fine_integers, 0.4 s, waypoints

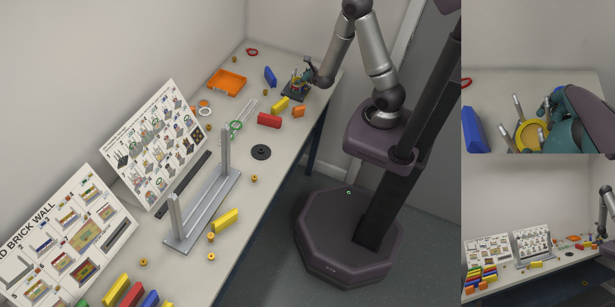R 456 -168 83, 68 -5 -73, -8 -100 0, 32, tips 15 14 124, 15 80 125, 7 43 73, -10 41 62, -22 39 58. Base. Camera -4 1250 1258, 33 -56 -76, -86 -51 0
45608,-16772,8308,28960,-1134,11412,3206,1487,1434,12403,1512,7986,12497,651,4296,7314,-982,4094,6220,-2152,3899,5831,0,0,0

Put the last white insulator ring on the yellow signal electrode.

45585,-16703,10744,28955,-1131,11415,3273,1495,1374,12406,1503,7929,12501,652,4300,7365,-979,4105,6528,-2124,3869,5941,-2,-2,0
